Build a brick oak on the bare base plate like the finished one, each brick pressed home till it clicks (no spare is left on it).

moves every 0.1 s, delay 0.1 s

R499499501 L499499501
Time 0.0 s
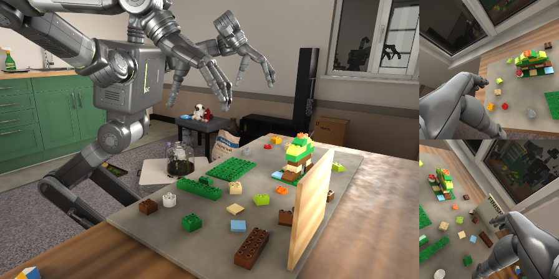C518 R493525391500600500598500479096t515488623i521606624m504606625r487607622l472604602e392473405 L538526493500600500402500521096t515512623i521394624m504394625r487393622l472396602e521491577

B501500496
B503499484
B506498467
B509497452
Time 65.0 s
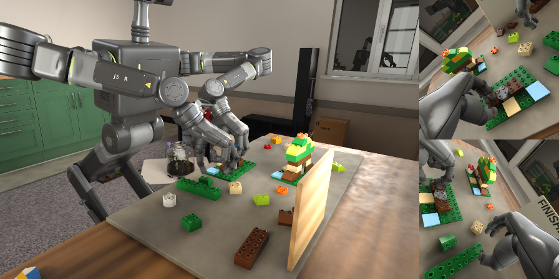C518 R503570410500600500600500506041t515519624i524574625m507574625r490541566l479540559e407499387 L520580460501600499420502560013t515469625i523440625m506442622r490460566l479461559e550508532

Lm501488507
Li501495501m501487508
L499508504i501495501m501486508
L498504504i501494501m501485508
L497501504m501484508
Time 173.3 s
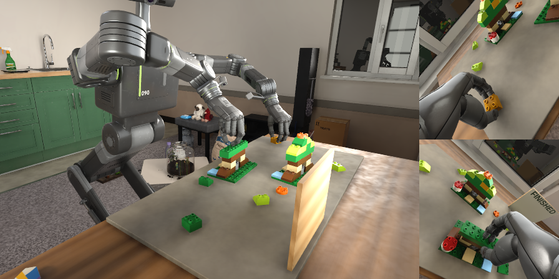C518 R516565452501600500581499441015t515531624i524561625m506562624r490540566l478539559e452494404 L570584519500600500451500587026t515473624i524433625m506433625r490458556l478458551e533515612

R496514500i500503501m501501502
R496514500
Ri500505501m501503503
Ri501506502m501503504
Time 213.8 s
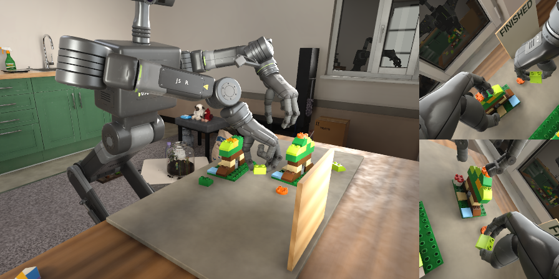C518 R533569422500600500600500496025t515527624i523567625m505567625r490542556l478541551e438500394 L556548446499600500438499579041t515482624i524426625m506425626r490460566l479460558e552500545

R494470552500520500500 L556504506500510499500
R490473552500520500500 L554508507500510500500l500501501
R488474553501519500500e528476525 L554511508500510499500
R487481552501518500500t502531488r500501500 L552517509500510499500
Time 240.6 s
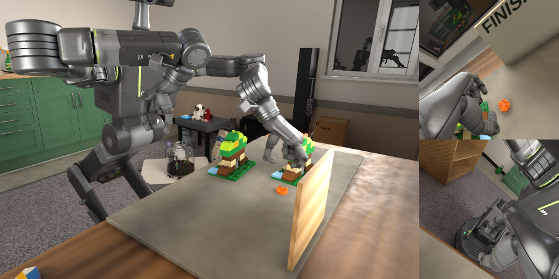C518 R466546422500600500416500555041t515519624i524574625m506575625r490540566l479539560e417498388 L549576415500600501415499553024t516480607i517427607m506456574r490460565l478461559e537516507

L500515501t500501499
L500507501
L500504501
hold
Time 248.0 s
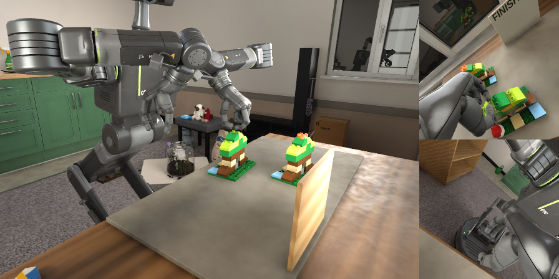C518 R466546423500600500416500555041t515519624i524574625m506575625r490540566l479539560e417498388 L520557453500600500416500554001t518467606i519446608m506457573r490460564l479461559e548503529

Lt500496500i500502500
Lt500496500
Lt500496500
Lt499499500i499496500
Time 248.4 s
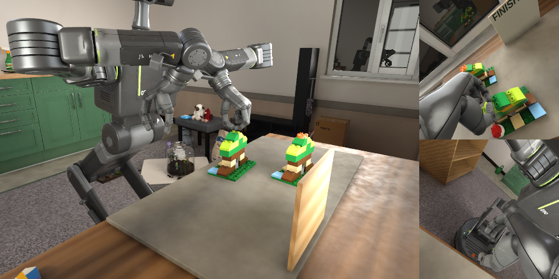C518 R466546423500600500416500555041t515519624i524574625m506575625r490540566l479539560e417498388 L520557453500600500416500554000t518462607i519449608m506456574r490460566l479461560e548503529

L499494501500501500500t500505500i499490500
L499486499500502500500t500511500i498486500
L499479498500504500500t499516500i498483500
L499475496500505500500t499514501i498484500
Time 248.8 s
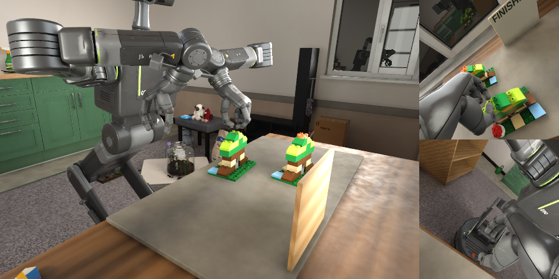C518 R466546423500600500416500555041t515519624i524574625m506575625r490540566l479539560e417498388 L520554453500600500417500556007t518469607i518437608m506456574r490460566l479461560e548501529

L499478497499505500500t499510501
L499485498t499506500
L499492500500502500500
L500495500
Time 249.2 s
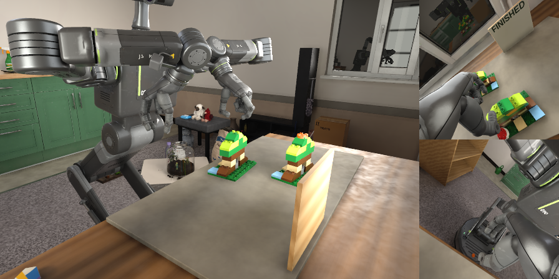C518 R466546423500600500416500555041t515519624i524574625m506575625r490540566l479539560e417498388 L519547451500600500420500560026t516481607i516424608m506456574r490460566l479461560e548498530

hold
hold
hold
L503500498500503500500
L508501494500508500500
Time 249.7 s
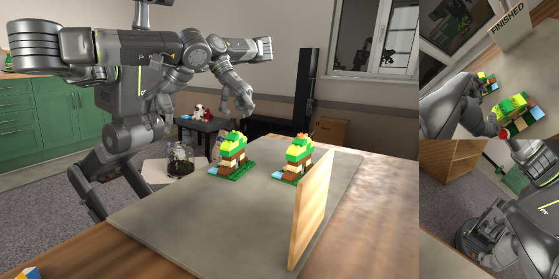C518 R466547423500600500416500555041t515519624i524574625m506575625r490540566l479539560e417498388 L519546451500600500421500561027t516482607i516424608m506456574r490460566l479461560e548498530

L513504489500515500500
L517507485499521500500e506510514
L523510482499527500500e506511516
L528512482499531500500
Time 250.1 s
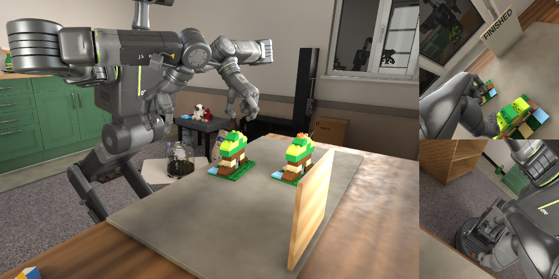C518 R466547423500600500416500555041t515519624i524574625m506575625r490540566l479539560e417498388 L525549446500600500437500577027t516482607i516424608m506456574r490460566l479461560e550501535

L526519485500531500500
L520526490500529500500
L511526494499523500500
L505522498499517500500
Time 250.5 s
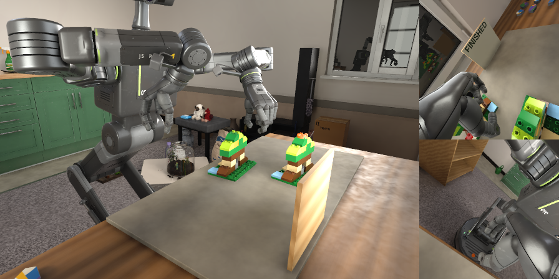C518 R466547423500600500416500555041t515519624i524574625m506575625r490540566l479539560e417498388 L534557440500600501473499596027t516482607i516424608m506456574r490460566l479461560e552509539

L502515500499511500500
L500509501499506500500
L500504501499503500500
L499502501
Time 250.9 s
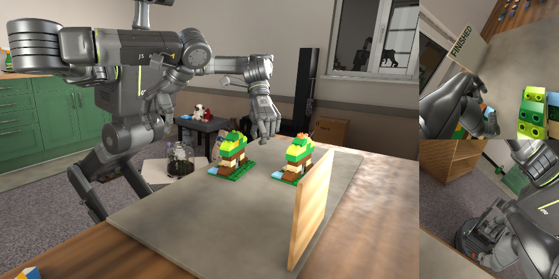C518 R466546423500600500416500555041t515519624i524574625m506575625r490540566l479539560e417498388 L535563439500600500487500599027t516482607i516424608m506456574r490460566l479461560e552513540

hold
hold
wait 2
L504496506
L508493512
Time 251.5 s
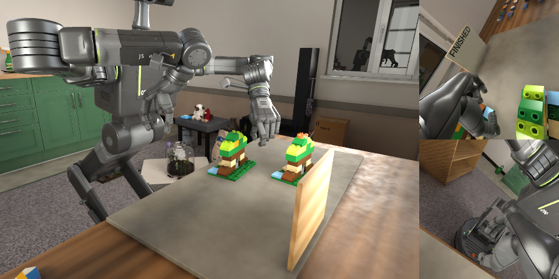C518 R466546423500600500416500555041t515519624i524574625m506575625r490540566l479539560e417498388 L535564439500600500488500599027t516482607i516424608m506456574r490460566l479461560e552513541

L513489520
L517486526e503492525
L521483533e503490534
L523482540500501500500
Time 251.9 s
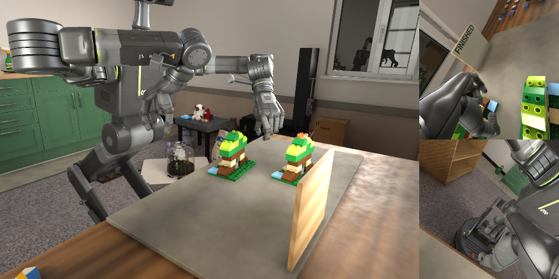C518 R466546423500600500416500555041t515519624i524574625m506575625r490540566l479539560e417498388 L541559447500600499488501599027t516482607i516424608m506456574r490460566l479461560e554510551

L522483546501504500500
L521484551501508500500
L516487554500513500500
L511492557500517500500
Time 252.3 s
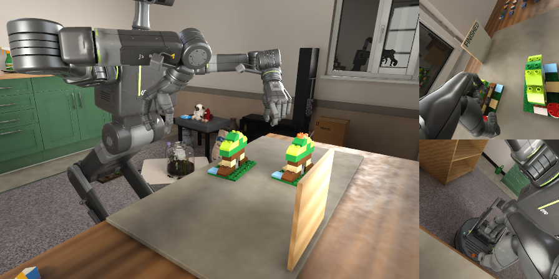C518 R466546423500600500416500555041t515519624i524574625m506575625r490540566l479539560e417498388 L550553466500600500495500600027t516482607i516424608m506456574r490460566l479461560e553510571

L506496558501519501500
L502498558501519501500e485503545
L497502558501519500500e482502544
L494506558501518500500
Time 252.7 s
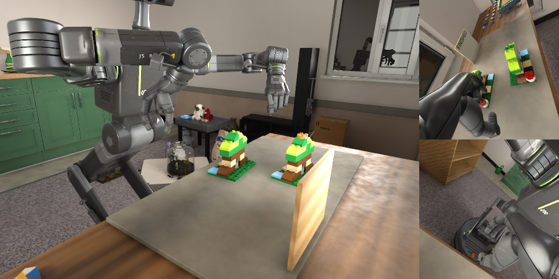C518 R466547423500600500416500555041t515519624i524574625m506575625r490540566l479539560e417498388 L553552489500600500520500598027t516482607i516424608m506456574r490460566l479461560e546512591

L490509557501518500500
L488513556501517500500
L485515553501512500500
L482519552501506501500
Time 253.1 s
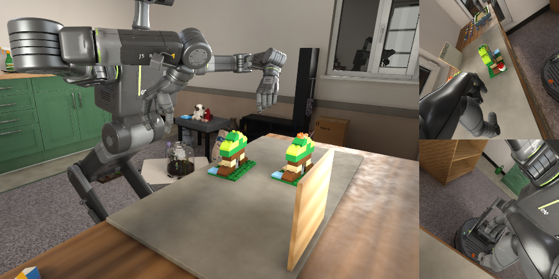C518 R466546423500600500416500555041t515519624i524574625m506575625r490540566l479539560e417498388 L549556512501600500543500590027t516482607i516424608m506456574r490460566l479461560e536513607

L479522550
L478524548
L476528545
L475531541500501500500e461495528
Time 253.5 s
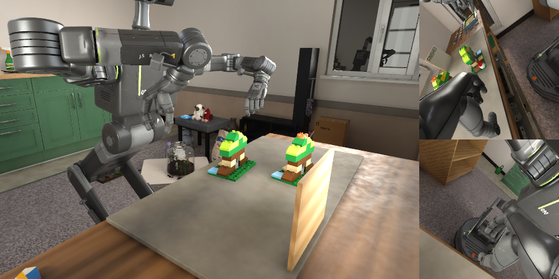C518 R466546423500600500416500555041t515519624i524574625m506575625r490540566l479539560e418498388 L541566532500600500546500589027t516482607i516424608m506456574r490460566l479461560e520511623

L473536535
L474540529
L473545523
L474548515
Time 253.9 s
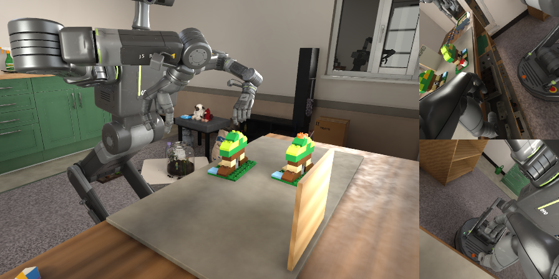C518 R466546423500600500416500555041t515519624i524574625m506575625r490540566l479539560e418498388 L531581546500600500546500589027t516482607i516424608m506456574r490460566l479461560e509509630

L476550506
L477551499
L478552492
L479552488
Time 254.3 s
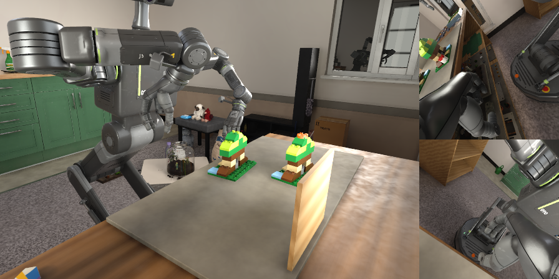C518 R466546423500600500416500555041t515519624i524574625m506575625r490540566l479539560e418498388 L521602548500600500546500589027t516482607i516424608m506456574r490460566l479461560e515511626

L480550483
L480549481
L479547478
L477547476
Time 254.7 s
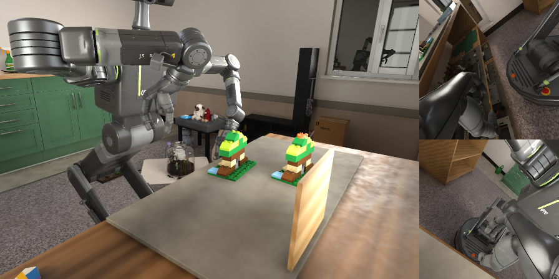C518 R466546423500600500416500555041t515519624i524574625m506575625r490540566l479539560e418498388 L513623542500600500546500589027t516482607i516424608m506456574r490460566l479461560e529522615

L476545473
L475543472
L474541471
L473541470
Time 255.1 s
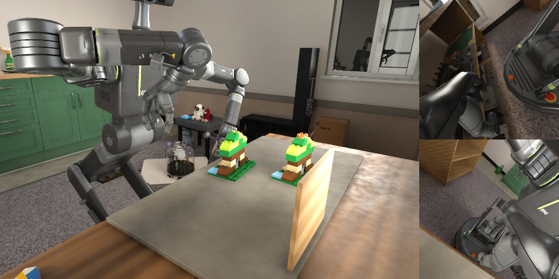C518 R466546423500600500416500555041t515519624i524574625m506575625r490540566l479539560e418498388 L503642531499600500547500588027t516482607i516424608m506456574r490460566l479461560e534542602

L473539470
L472538468
L471536467
L470535466
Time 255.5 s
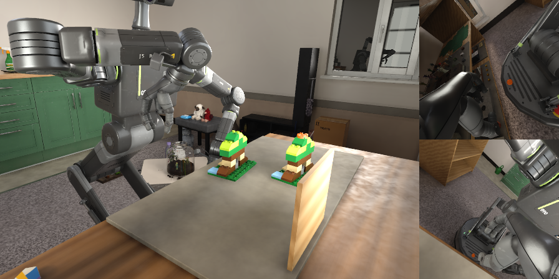C518 R466546423500600500416500555041t515519624i524574625m506575625r490540566l479539560e418498388 L492658518500600501546500589027t516482607i516424608m506456574r490460566l479461560e526563592

L469534466
L470533466
L472530468
L473528470
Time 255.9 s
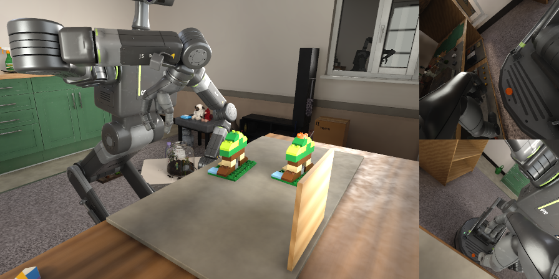C518 R466546423500600500416500555041t515519624i524574625m506575625r490540566l479539560e418498388 L480672504500600501546500589027t516482607i516424608m506456574r490460566l479461560e515578580

L477523474
L481518479
L487513484
L490509489
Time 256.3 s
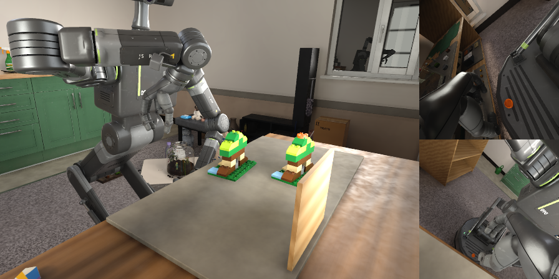C518 R466546423500600500416500555041t515519624i524574625m506575625r490540566l479539560e418498388 L471682494500600501546499589027t516482607i516424608m506456574r490460566l479461560e507586570

L495504495
hold
hold
hold
hold
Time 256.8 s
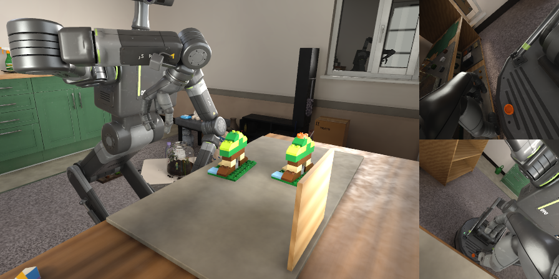C518 R466546423500600500416500555041t515519624i524574625m506575625r490540566l479539560e418498388 L469683492500600500546500589027t516482607i516424608m506456574r490460566l479461560e506586568

L500500500
hold
L500500499
hold
hold
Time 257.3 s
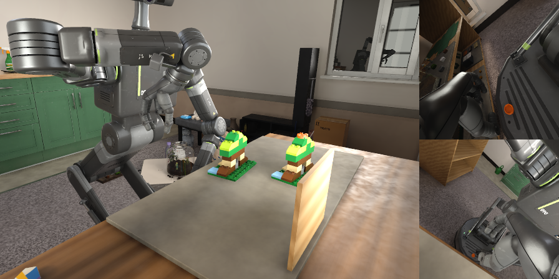C518 R466546423500600500416500555041t515519624i524574625m506575625r490540566l479539560e418498388 L469684492500600500546500589027t516482607i516424608m506456574r490460566l479461560e506587568

hold
R500502501e501512498 L500502501
R500509501e505537494 L499509502e499510501
R501519500501500501500e506550492 L498518502501500501500e499520503
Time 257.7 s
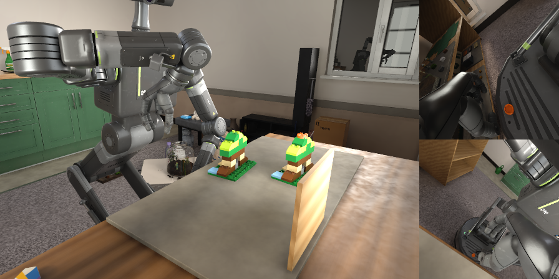C518 R466548423500600500416500555041t515519624i524574625m506575625r490540566l479539560e418504387 L469685492500600500546500589027t516482607i516424608m506456574r490460566l479461560e506588568

R501526499e506547492 L497525502e499528503
R501529500e505537492 L499528501e499530501
R500526501e504532493 L500526501e500529502
R500522501e504529493 L500523500e500528504
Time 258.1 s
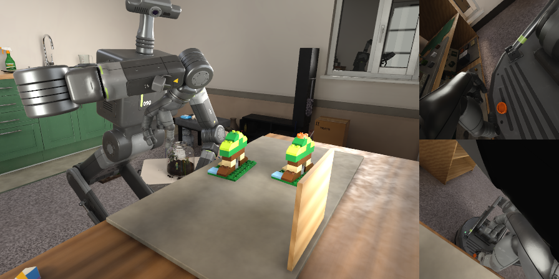C518 R466560422499600501416499555041t515519624i524574625m506575625r490540566l479539560e420521384 L468696493499600501546499589027t516482607i516424608m506456574r490460566l479461560e505599568

R499519501e504528493 L501521500e500528505
R498517502e504527492 L501519500e500528507
R498510502499500499500e504521493 L503511498499500499500e501525510
R499502502 L503503498
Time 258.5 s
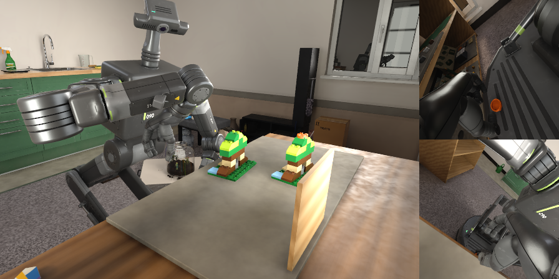C518 R466567422500600501416499555041t515519624i524574625m506575625r490540566l479539560e422531381 L468704492499600501546499589027t516482607i516424608m506456574r490460566l479461560e505610571

R499497502
hold
hold
L499500500
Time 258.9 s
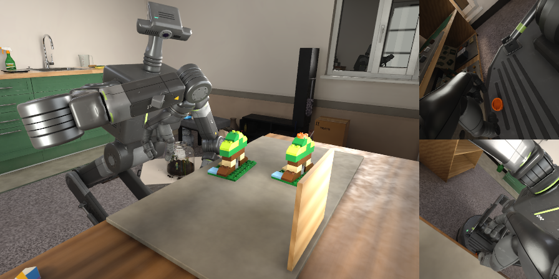C518 R466566423500600500416500555041t515519624i524574625m506575625r490540566l479539560e422531381 L469704492500600501546500589027t516482607i516424608m506456574r490460566l479461560e506611572

hold
L500505498
L500512496499500500500
L500517495
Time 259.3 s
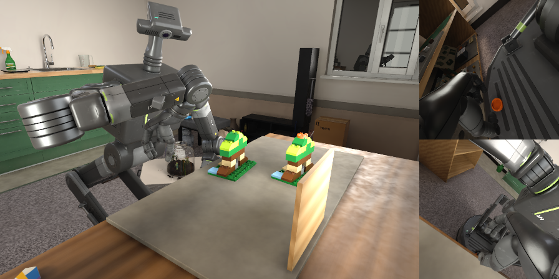C518 R466566423500600500416500555041t515519624i524574625m506575625r490540566l479539560e422532381 L469706491500600500546500589027t516482607i516424608m506456574r490460566l479461560e505612570

L500518496
L500517498
L499514500
L500510501
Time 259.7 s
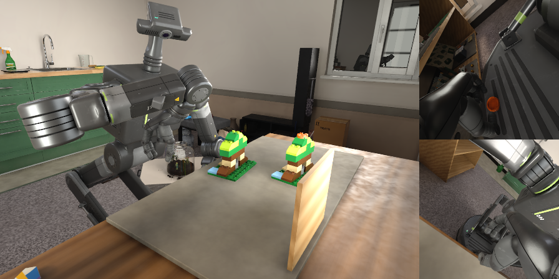C518 R466566423500600500416500555041t515519624i524574625m506575625r490540566l479539560e422532381 L469713490500600500546500589027t516482607i516424608m506456574r490460566l479461560e504613564

L499507501
L500504500
hold
hold
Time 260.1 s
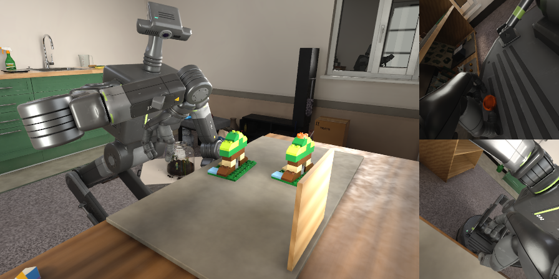C518 R466566423500600500416500555041t515519624i524574625m506575625r490540566l479539560e422532381 L469715490500600500546500589027t516482607i516424608m506456574r490460566l479461560e504614562

Lt500499500i500501500
Lt501495500i501505500
hold
Li501505500
Li500505500
Li500505500
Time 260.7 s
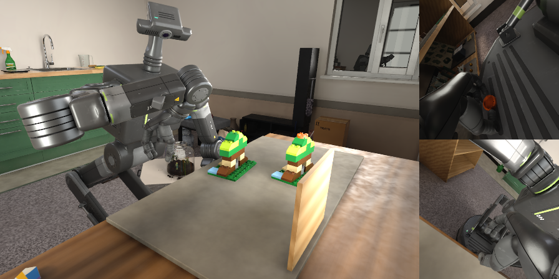C518 R466566423500600500416500555041t515519624i524574625m506575625r490540566l479539560e422532381 L469715490500600500546500589020t517478607i517429608m506456574r490460566l479461560e504614562

Lt499504500i500505500
Li500505500
Li501505500
Li501505500
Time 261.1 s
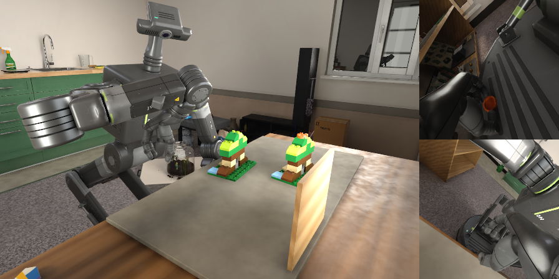C518 R466566423500600500416500555041t515519624i524574625m506575625r490540566l479539560e422532381 L469715490500600500546500589020t516480607i517435608m506456574r490460566l479461560e504614562

Li501505500
Li500505500
Li500505500
Li500505500
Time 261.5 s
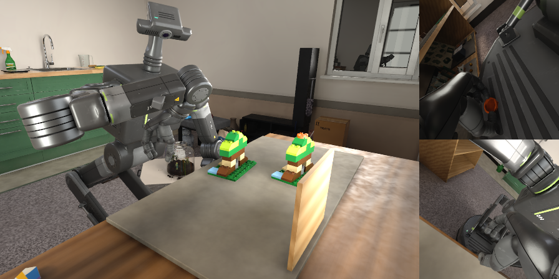C518 R466566423500600500416500555041t515519624i524574625m506575625r490540566l479539560e422532381 L469715490500600500546500589017t516481607i518441608m506456574r490460566l479461560e504614562

Li500505500
Li501505500
Lt500498499i500501499
L500500501t501495499i501502498m500500498r500500498l500500498
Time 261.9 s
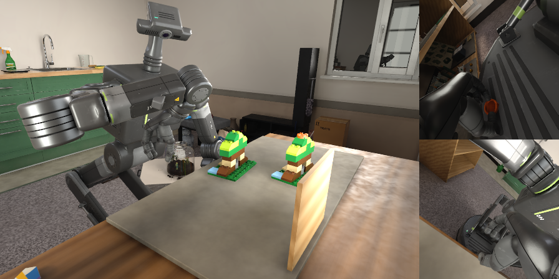C518 R466566423500600500416500555041t515519624i524574625m506575625r490540566l479539560e422532381 L469715490500600500546500589015t516481607i519446608m506456574r490460566l479461560e504614562

Lt501494499i501503498m500500497r500500497
Lt501497499i500502499m500500497l501500497
Li500502500m500500497r500500497
L500499500t500498500i500502500m500500497l500500498
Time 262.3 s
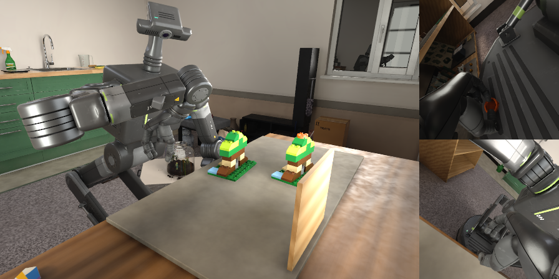C518 R466566423500600500416500555041t515519624i524574625m506575625r490540566l479539560e422532381 L469715490500600500546500589010t517477606i519448607m506456571r490460563l479461557e504614562

L500498500i500502500m500500497r500499498l500500498
L500496500t500497500i500503499m500500497r500499498
L499495500i500502500r500499498l500499498
L500495500t500498500i500502500r500499498
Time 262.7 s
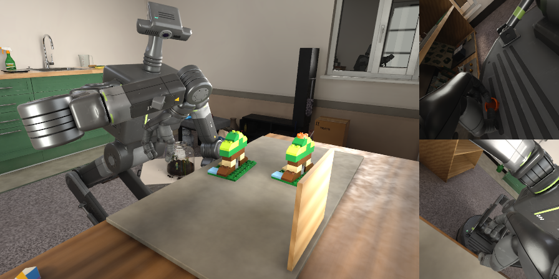C518 R466567423500600500416500555041t515519624i524574625m506575625r490540566l479539560e422532381 L469714490500600500546500589006t517474606i520451606m506456567r490459561l479461555e504613563

Lt500500501i499498502m500500503r500500502l500500501
Lt501496501m500500508r500501506l500501506
Lt501495500i500498501m500500507
Lt501495500
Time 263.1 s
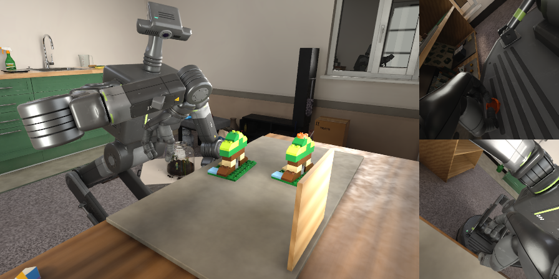C518 R466566423500600500416500555041t515519624i524574625m506575625r490540566l479539560e422532381 L469713490500600500546500589004t517472607i519449608m507457572r490460564l479461558e504613564

Lt500494499i499493500
L500498500t500502500i498486500
L500497501t499508500i498484500
L500497502t499514501i498483500
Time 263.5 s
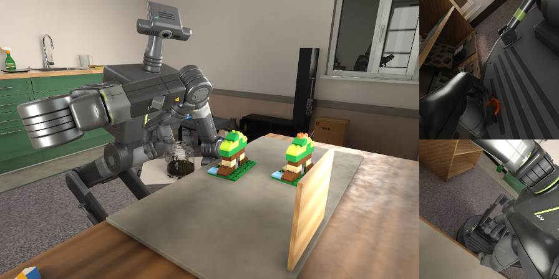C518 R466567423500600500416500555041t515519624i524574625m506575625r490540566l479539560e422532381 L469713490500600500546500589006t518468606i518439608m506456574r490460566l478461560e505613564

L500498503t498512500i498487499
L501498504t499507500
L502499504
L501499504
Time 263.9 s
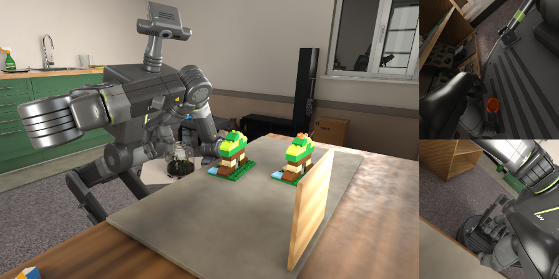C518 R466567423500600500416500555041t515519624i524574625m506575625r490540566l479539560e422532381 L469713491500600500546500589026t516482607i516424607m506456574r490460566l478461560e505613565

L501499503
hold
hold
L500500500
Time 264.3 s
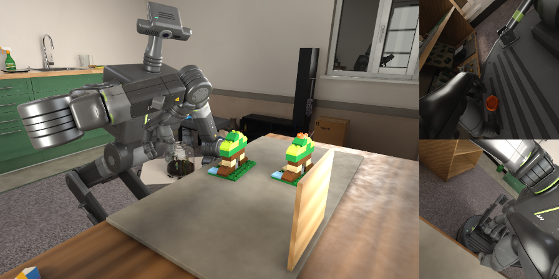C518 R466567423500600500416500555041t515519624i524574625m506575625r490540566l479539560e422532381 L470713492500600500546500589027t516482607i516424607m506456574r490460566l478461560e505613566

hold
L500501500
L500501500
L500503500
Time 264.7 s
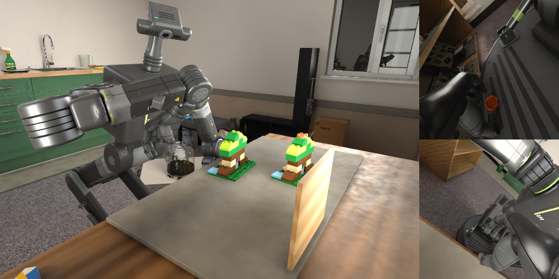C518 R466567423500600500416500555041t515519624i524574625m506575625r490540566l479539560e422532381 L470713492500600500546500589027t516482607i516424607m506456574r490460566l478461560e505613565

L500505501
L500505501
hold
hold
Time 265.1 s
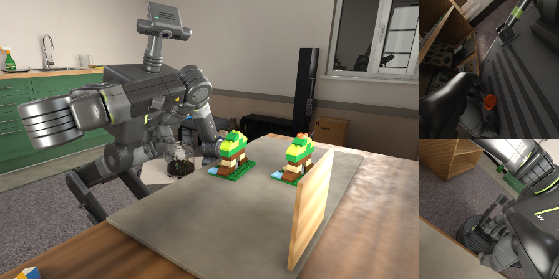C518 R466567423500600500416500555041t515519624i524574625m506575625r490540566l479539560e422532381 L470715492500600500546500589027t516482607i516424607m506456574r490460566l478461560e505613564

hold
hold
L499499500
hold
L499499500
L499499500
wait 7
L500500501
hold
L500500500
